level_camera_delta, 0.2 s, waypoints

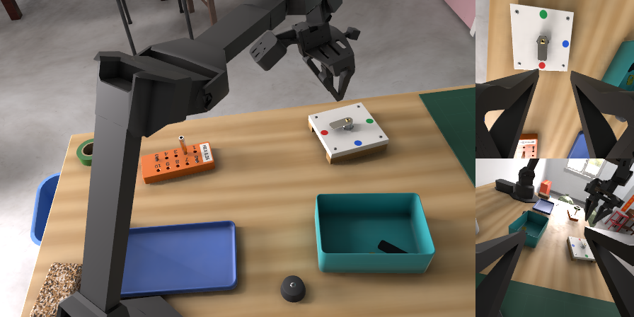R 396 381 440, -97 22 -10, -18 -35 92, 66. L 122 455 564, 22 97 -7, 26 -12 -96, 36. Camera 1397, -7 73 68, 100 9 0

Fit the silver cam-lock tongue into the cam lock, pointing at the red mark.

done
